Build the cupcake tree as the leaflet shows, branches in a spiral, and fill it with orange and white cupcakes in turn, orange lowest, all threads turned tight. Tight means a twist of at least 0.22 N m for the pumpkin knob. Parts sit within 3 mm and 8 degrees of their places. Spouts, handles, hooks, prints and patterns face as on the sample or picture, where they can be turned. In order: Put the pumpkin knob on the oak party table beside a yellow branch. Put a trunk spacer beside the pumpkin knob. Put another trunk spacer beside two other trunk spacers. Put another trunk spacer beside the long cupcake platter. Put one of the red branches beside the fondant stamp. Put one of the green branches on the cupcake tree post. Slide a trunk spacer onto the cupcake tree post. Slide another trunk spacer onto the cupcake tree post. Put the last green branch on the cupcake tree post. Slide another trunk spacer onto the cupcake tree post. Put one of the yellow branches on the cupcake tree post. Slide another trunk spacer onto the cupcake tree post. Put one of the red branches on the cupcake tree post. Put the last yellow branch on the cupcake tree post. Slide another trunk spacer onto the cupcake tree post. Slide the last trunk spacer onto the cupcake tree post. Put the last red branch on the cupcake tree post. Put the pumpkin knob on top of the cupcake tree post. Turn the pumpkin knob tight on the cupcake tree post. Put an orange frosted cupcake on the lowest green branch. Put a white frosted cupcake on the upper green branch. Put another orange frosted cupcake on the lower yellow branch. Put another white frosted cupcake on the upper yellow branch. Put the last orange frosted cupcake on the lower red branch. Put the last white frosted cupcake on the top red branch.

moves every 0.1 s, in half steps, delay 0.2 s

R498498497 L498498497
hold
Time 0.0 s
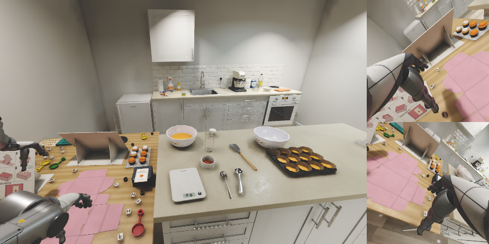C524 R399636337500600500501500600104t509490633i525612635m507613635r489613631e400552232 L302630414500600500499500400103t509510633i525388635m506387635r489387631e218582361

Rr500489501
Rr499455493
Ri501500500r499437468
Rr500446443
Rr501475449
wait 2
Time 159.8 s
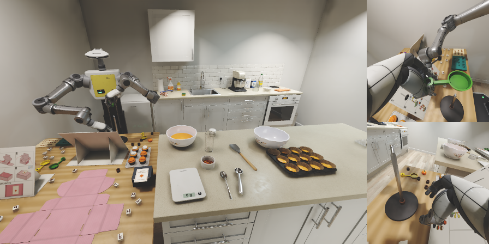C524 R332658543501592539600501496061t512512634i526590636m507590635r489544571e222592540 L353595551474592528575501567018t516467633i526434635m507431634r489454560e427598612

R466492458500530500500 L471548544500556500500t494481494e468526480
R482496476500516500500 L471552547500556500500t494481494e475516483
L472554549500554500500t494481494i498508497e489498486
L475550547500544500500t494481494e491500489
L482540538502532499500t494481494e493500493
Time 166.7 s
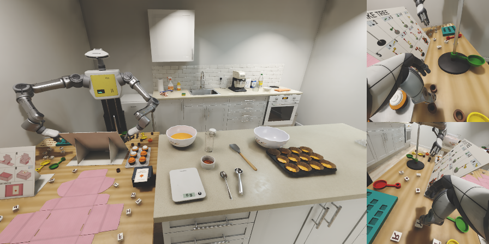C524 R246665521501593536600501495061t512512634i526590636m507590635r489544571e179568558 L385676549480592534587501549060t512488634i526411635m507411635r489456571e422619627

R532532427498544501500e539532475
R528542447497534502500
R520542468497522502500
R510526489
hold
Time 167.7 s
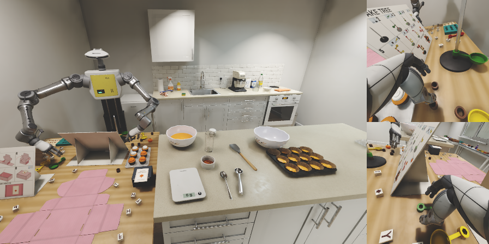C524 R252677497518592535589500455061t512512634i526590636m507590635r489544571e189580552 L386677548481592534587500549061t512488634i526411635m507411635r489456571e422619627

hold
L501498502
hold
hold
L488512508t500498500i500501500m499501500
L475528513t501495500i500505500m499504500
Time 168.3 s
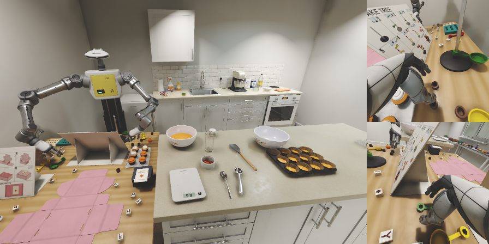C524 R252677497518592535589500455061t512512634i526590635m507590635r489544571e189580552 L386677548481592534587500549061t512488634i526411635m507411635r489456571e422619627

L477538512t501492500i500508500m500507500
L487542509t502490500i500510500m500510500
L493544504t502490500i500511500m500511500
L498540504t501491500i500511500m500511500
L500522504t501491500i500511500m500511500
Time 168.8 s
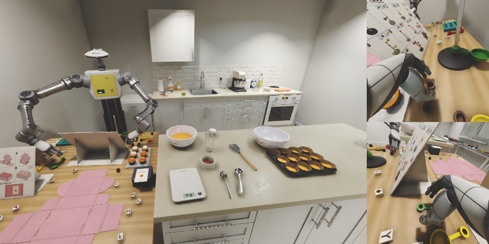C524 R252677497518592535589500455061t512512634i526590635m507590635r489544571e189580552 L382685550481592534587500549046t513481634i526418635m507418635r489456571e419623628

L499506503t501492500i500504500m500505500
Lt501493500i500504500m500505500
Lt499500500m500502500
L501492502t500494498i499505499m500505498r500500498
L499464503t501486495i498508497m500508496r500500497
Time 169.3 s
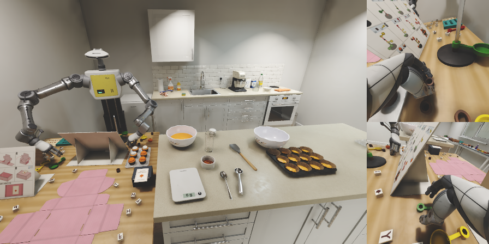C524 R252677497518592535589500455061t512512634i526590635m507590635r489544571e189580552 L381691550481592534587500549021t515468634i526430635m507431635r489456571e417624627

L498428504500502500500t501482494i498508497m500508496r500500497
L494402506500508500500t501482495i499509498m499509497r500500497
L487390509500512500500t501483495r500500497
L481386512501516502500t501483495r500500497
L475386513501518502500t501483495r500499497
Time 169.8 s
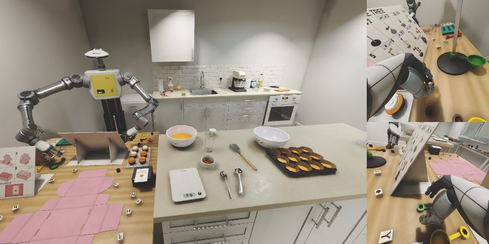C524 R252677497518592535589500455061t512512634i526590635m507590635r489544571e189580552 L380674551482592534589500546018t516467633i525433635m507433635r489456568e422621629

L468386516503518501500t501483495m500508497r500499497
L461390520503518501500t501483495r500499497
L454394525501520502500t501483495r500499497
L447398529501520502500t501483495
L440406532503520501500t501483495r500499498
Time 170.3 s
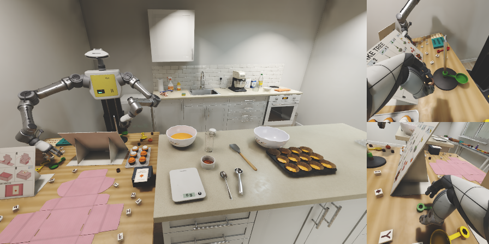C524 R252677497518592535589500455061t512512634i526590635m507590635r489544571e189580552 L372644555489592537595499531018t516467633i526433635m506433635r489455563e427611625

L430412535504520502500t500483495i498510497r500499499
L422424541502518503500t500483495
L415440545501516502500t500483495
L420470542501512502500t500483495i499509497
L436494534501508502500t500483495
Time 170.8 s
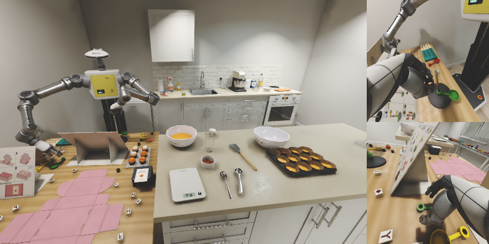C524 R252677497518592535589500455061t512512634i526590635m507590635r489544571e189580552 L354621564495592538599499513018t516468634i525433635m506434635r489454560e427603616

L465502520t500483495
L491500508t500483495
Lt500483495
Lt500483495
R503500505t500502500i500498500m500498500 L500500504t500481494i498510497
